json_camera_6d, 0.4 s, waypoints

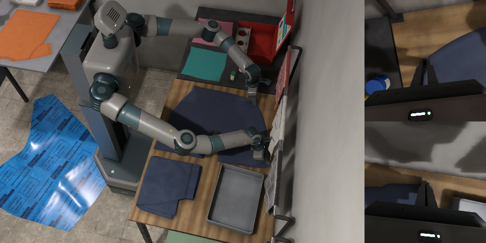R 458 213 1776, 48 56 67, -23 82 -52, 3. L 431 -114 1992, 22 57 79, -22 82 -53, 11. Base. Camera 2436, -2 -54 -84
{"right": {"position": [0.458, 0.213, 1.776], "rotation": [0.848, -0.097, -0.521, -0.228, 0.821, -0.524], "gripper": 0.003}, "left": {"position": [0.431, -0.114, 1.992], "rotation": [0.949, 0.057, -0.309, -0.223, 0.817, -0.532], "gripper": 0.011}, "base": [0.000, 0.000, 0.000]}

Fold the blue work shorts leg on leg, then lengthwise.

{"right": {"position": [0.458, 0.215, 1.777], "rotation": [0.853, -0.093, -0.514, -0.225, 0.822, -0.522], "gripper": 0.000}, "left": {"position": [0.430, -0.108, 1.991], "rotation": [0.950, 0.057, -0.306, -0.221, 0.817, -0.533], "gripper": 0.007}, "base": [0.000, 0.000, 0.000]}
